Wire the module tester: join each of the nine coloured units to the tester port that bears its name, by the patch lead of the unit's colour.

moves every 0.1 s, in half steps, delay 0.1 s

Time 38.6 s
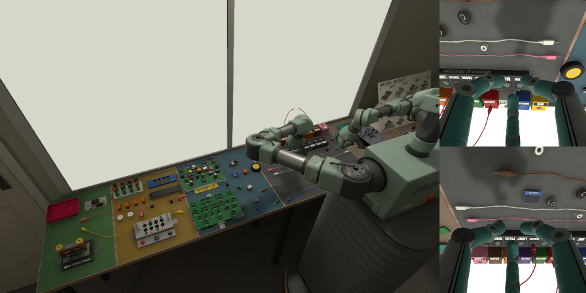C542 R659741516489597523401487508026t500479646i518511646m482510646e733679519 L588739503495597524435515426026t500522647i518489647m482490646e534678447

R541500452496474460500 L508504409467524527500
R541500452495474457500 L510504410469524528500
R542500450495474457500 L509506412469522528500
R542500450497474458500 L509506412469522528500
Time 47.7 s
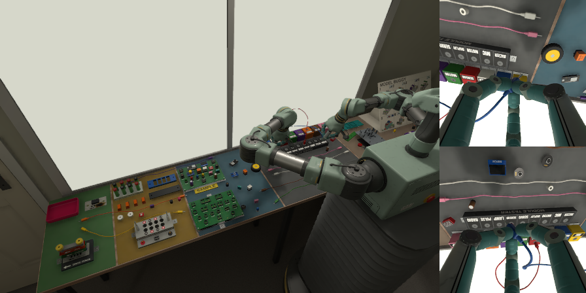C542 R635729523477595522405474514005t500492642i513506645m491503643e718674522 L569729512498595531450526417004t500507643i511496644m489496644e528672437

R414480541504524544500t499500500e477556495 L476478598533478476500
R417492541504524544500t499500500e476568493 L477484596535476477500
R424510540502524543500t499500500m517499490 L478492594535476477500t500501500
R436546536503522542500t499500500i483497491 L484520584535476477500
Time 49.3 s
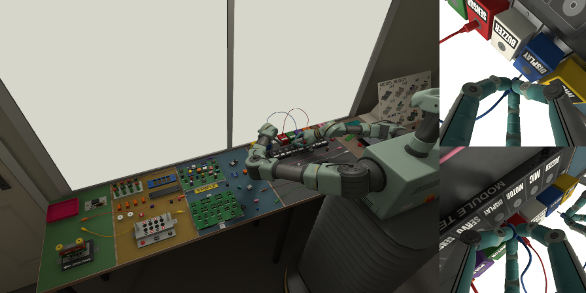C542 R605755541440570538440429537006t500492642i513506645m491504643e711713511 L562749550509570571492572431004t500508643i511496644m489496644e536701440

Rt499500500
Rt499499500m517499490
Rt499499500 Li481502490m519503490
Rt499500500 L504496498t500501500
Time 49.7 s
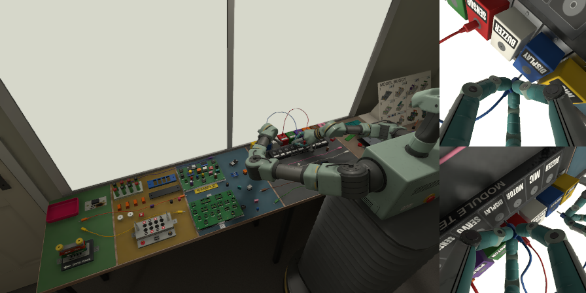C542 R605755541440570538440429537006t500492642i513506645m491504643e711713511 L562749550509570571492572431004t500508643i511496644m489496644e536701440

Rt499500501i483497492
Rt499500501 Li482502490m518502490
Rt499500500
Rt499500500m518499490
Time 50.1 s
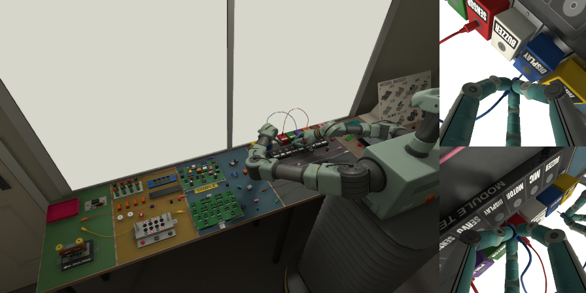C542 R605755541440570538440429537006t500491643i513506645m491504643e711713511 L562749550509570571492572431005t500508643i511496644m489496644e536701440

Rt499500500 L503496499
Rt499500500
R502498497t499500500 L504498498
R506502494497500501500t499500500 L504502493
R507506492496500500500t499500500 L506506490503500499500
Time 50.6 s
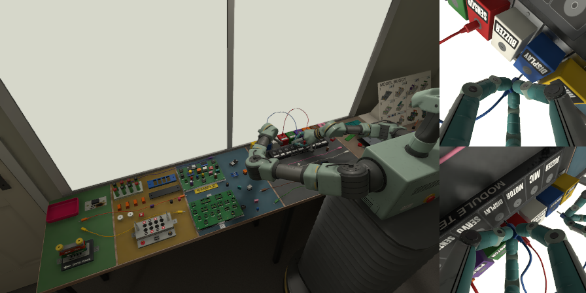C542 R605755541440570538440429537006t500491643i513506645m491504643e711713511 L562749550509570571491572431005t500508643i511496644m489496644e536701441

R510508492494500499500t499500500 L505510489
R506506494t499500500 L505510491
R503506499t499500500 L501508498503500499500
R501504503t499500500 L501504503
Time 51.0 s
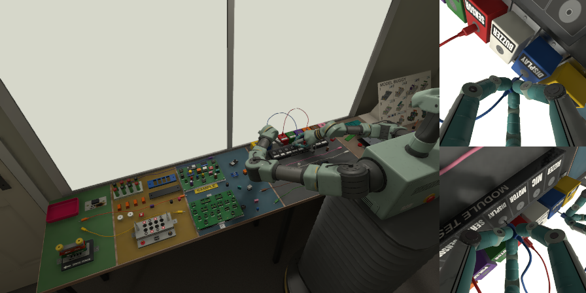C542 R606756540440572536440430539006t500491643i513506645m491504643e712713511 L563751549510569572492572432005t500508643i511496644m489496644e536702439

R498504503t499500500 L500502504
R498504503t499500500 L501502503
R499506502t499500500 L500506500
R503508499t499500500 L501508498
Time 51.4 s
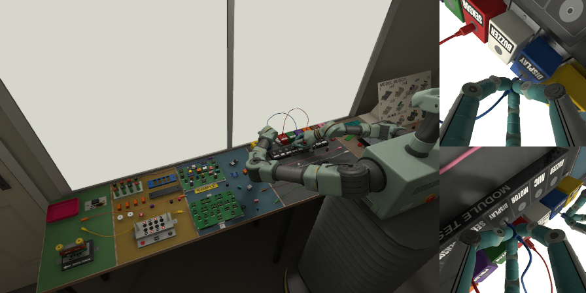C542 R606758541440572535440430539006t500491643i513506645m491504643e711713511 L563752549510568573492573432005t500508643i511496644m489496644e536703439

R502510497t499500500m517499490 L502510497i482501491
R502508497t499499500i483497491m516499491 L504510498
Rt500505497i485493491m510495494
L503504499
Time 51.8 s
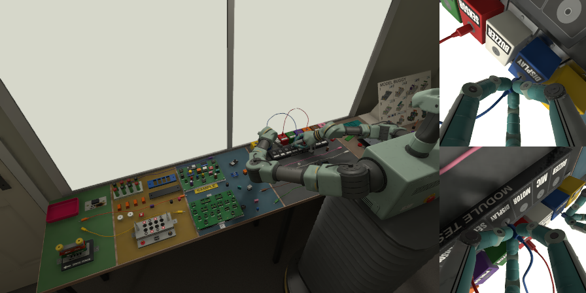C542 R606759541440572536440430539006t500491643i513507645m491505643e711714511 L562753549510568573492573432005t500508643i511496644m489495644e537704439

R501504498t500504498
Rm512496494
hold
Rt500505498i483492490m515495492 Lt501498499i477504486m522505487
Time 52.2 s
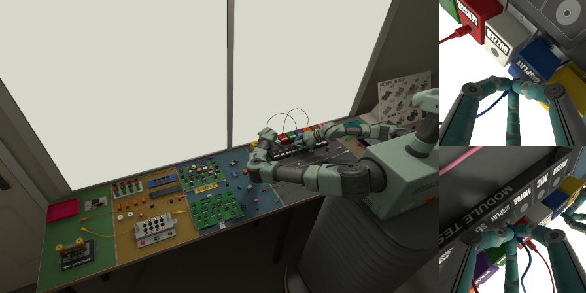C542 R606759541440571536440430539005t500493641i512506644m490503643e711714511 L563754549510568573492573432005t500508643i511496644m489495644e537704439

R501510498t500510494i477488484m521491486 L501506498t501492496i472508480m527509481
R501516498i476488483m522491485 L501512498i471508480m528509480
R501522498t500510494 L503518499i471508479
R501524498m522491484 L503522499
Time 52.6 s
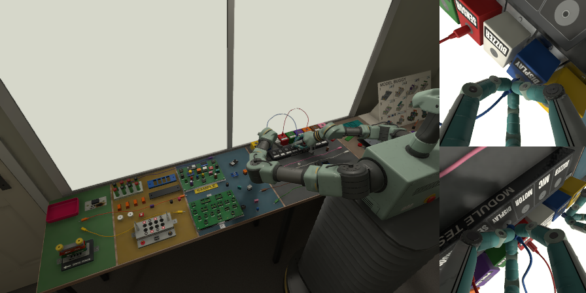C542 R606760541440571536440430539003t500495641i512505644m490504643e711715510 L562754549510568573492573433004t500507642i510496644m489495644e537704439

R501528498 L502526501i471508480
R500532500t500507495i475489483m523490484 L502530501i472508481m527509481
Rt500505497 Lt501494497
Rt500503498m523490483 Lt501495497i473508481
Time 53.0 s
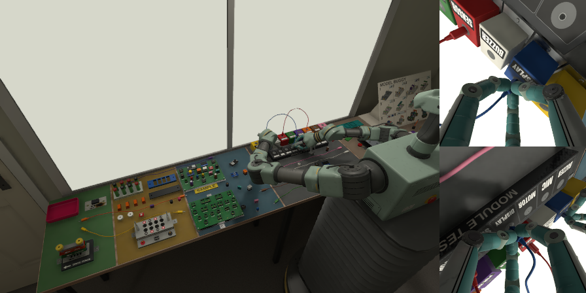C542 R606761541439571536441429539001t500498638i512505644m490504643e711716510 L562756549510567573492574433003t500506642i510495644m489494644e538706440

R498522499t500505497i476488483m521489485
Lt501496498
Lt501496498
Rt500504498 Lt500490493i477513483m523514483
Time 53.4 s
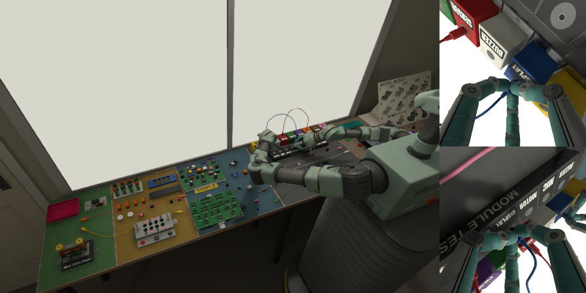C542 R606762541439571536441429539000t500499637i512505644m490504643e711716509 L562756549510567573492574433003t500505641i510494644m489493644e538706440

R498514499
R500502500
R500496500t500502499i487494493m511495493 Lt500493495m524512483
Rt500500499i499500500m501500500 Lt500494497m524511484
R498490499t500500499i500501500m500501500
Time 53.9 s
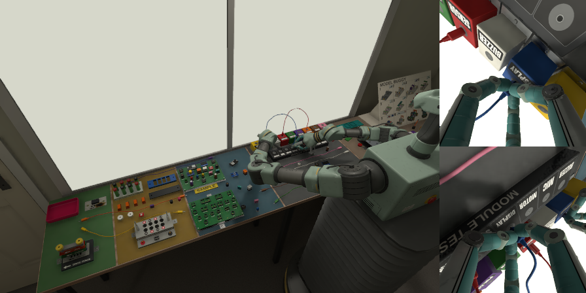C542 R606762541440571536440430539000t500499638i512504644m490503643e711716510 L562757549510568573492574433001t500503639i510495643m489495643e538706440

R498474499 Li476511484
R497464498
R498464499
R500476500 Li476511483m525510483
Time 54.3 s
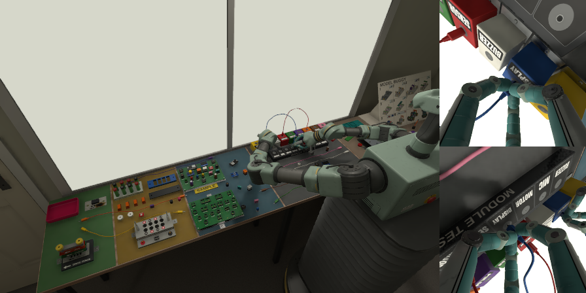C542 R606759541440572536440430539003t500499637i514505644m488504643e711715510 L562757549510568573492574433001t500503639i510495643m489495643e538706439

Rt500495503i499501500m500501500
Rt500490507i501502502m498503502
Rt500487508i502503502m497504503
Rt500492507i499501502m500502503
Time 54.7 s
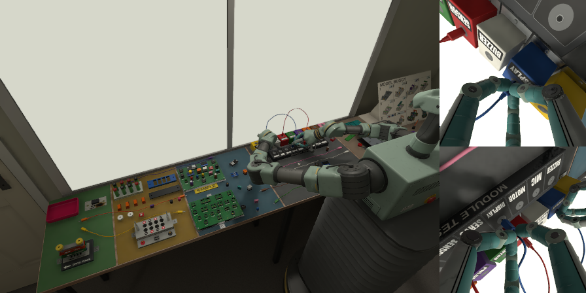C542 R606756541440572536440430539005t500495640i512506644m488505644e711713511 L562757549510568573492574433001t500503639i510495643m489495643e538706439

Rt500498504i498499501
Rt500502502i497498501m503499501 Lt500495497i475510483m526510483
Rt500505500i496498500m504498500
Rt500506500i496498500m505497500
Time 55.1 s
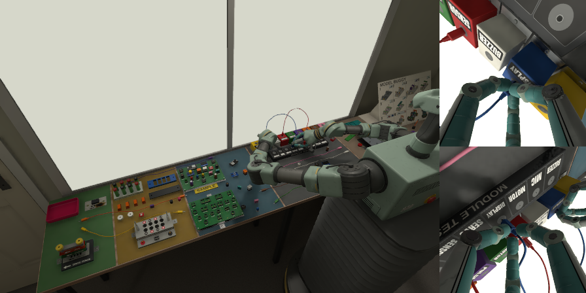C542 R606756541440572536440430539011t500488647i512507647m488507647e711713511 L562757549510568573492574433001t500503639i510495643m489495643e538706439

Rt500506500i495497500m505497500
Rt500505500m505497500
Rt500501500i495497500m501499500
Rt500507496i492496495m508495495 Lt500496498i474510482m527509482
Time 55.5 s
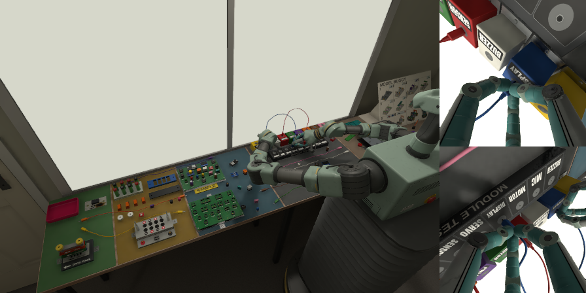C542 R606756541440572536440430539002t500493648i508505647m492505648e711713511 L562757549510568573492574433001t500503639i510495643m489495643e538706439

Rt500509496i491495495m510494495
R500502500
R501506498t500508496i492495495m509495495
R504510498t500508496i490494494m510494494
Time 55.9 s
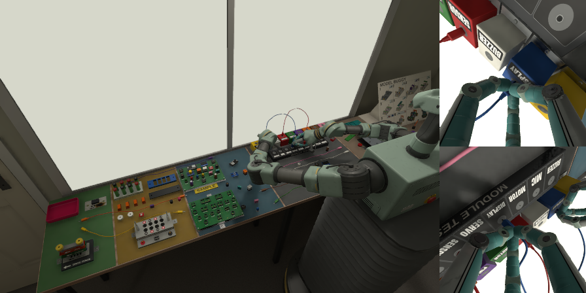C542 R606756541440572536440430539000t500495647i507504647m494504647e711713511 L562757549510568573492574433001t500503639i510495643m489495643e538706439

R508512495t500509495i489493493m511493493
R508516495t500510495i488492492m512492492
R508522495i487491491
R507530497t500510494i485490490m513490490 Lt500497499i473510481m528509481
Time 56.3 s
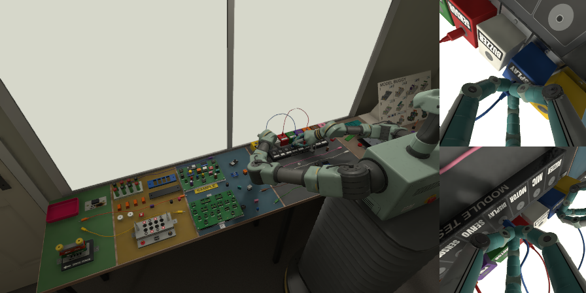C542 R606756540440571536440430539000t500497646i507506647m495505647e711714511 L562757549510568573492574433001t500503639i510495643m489495643e538706439

R505534496t500510494i484489490m514489490
R505536496t500511493i483488488m516487488
Ri482487488m517486488
Rt500511493i482486487m518486487
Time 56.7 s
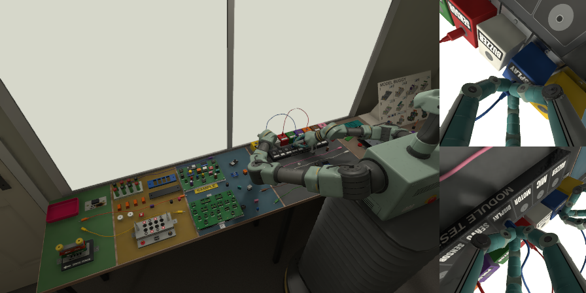C542 R607758540439570537441429539000t500498646i507507647m494507647e712715510 L562757549510568573492574433001t500503640i510495643m489495643e538706440

Rt500512492i481485486m519485486
Rt500513492i480485485m520484485
Ri479484484m521484484 Lt500498499i473510480m528508481
R501524498t500514491m522483483
R501518498t500515490i477483482m523483482 L503510502
R499510497 L503506502t500499500i479509486m522507487
R499506497t500507494i485487488m515487488 L503502502i492503496m508502496
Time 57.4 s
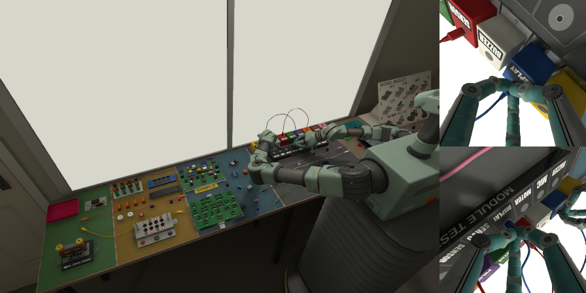C542 R607758540439570537441429538000t500499645i507508647m494508647e712716510 L562757549510568573492574433001t500503640i510495643m489495643e538706440

R499502497t500492500i500496496m500496496 L502500501t500501500i500499500m499500500
R502500497t500482501i510503499m490503499 L502500501t500502500i502499500m498499500
R502498497t500483502i511504500m488504500 L502496501t500504500i502498500m498498500
Ri512505502m487505501 Lm498498500
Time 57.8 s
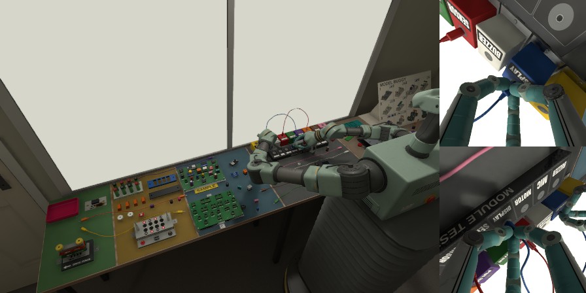C542 R607759540440572536440430539009t500487646i510507645m490507645e712715510 L562757549510568572492573432005t500504639i513494644m487494644e538706440

R505490496i506503501m493503501 L504488498i501499500
R510484492m498501501e505486508 L503482488t500502501m500499500
R519474488 L500472477m501501500
R529458483501500498500m501500500 L496458460499502502500t500502501m501501500
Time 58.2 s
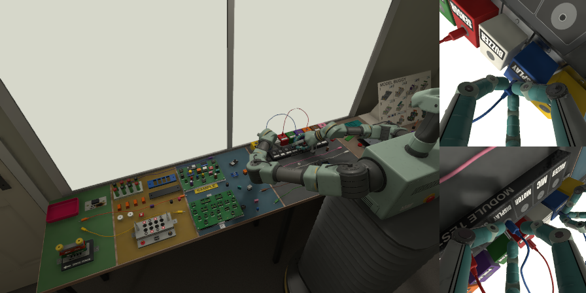C542 R607758540440572536440430539027t500479647i518511646m481511647e713715510 L562756549510568572492573432010t500507640i514493644m486493644e537705439

R539444474499498497500 L496442449496502502500
R552426468500496493500 L495422431491506506500t500506503i502498501m498498501
R561412465498494487500 L494410421488508509500t500508504i503497502m497497502
R572414466498488480500 L499416420482516515500t500509504i503497502m496497502
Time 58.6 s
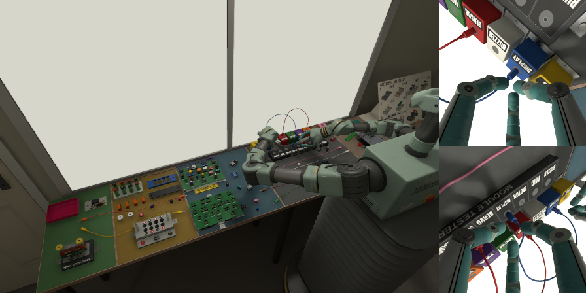C542 R614749536441573535438432539026t500479647i518511646m482511647e718710513 L561746541509570571489571431013t500511642i514493644m486493644e532701434

R576426471498484473500 L507434427474520519500t500507503i503498502m497498502
R571452482496480465500 L515462444469524524500t500505502
R563476492496478460500 L519482460468526525500m499499501
R556492501495476457500 L520498470467526527500
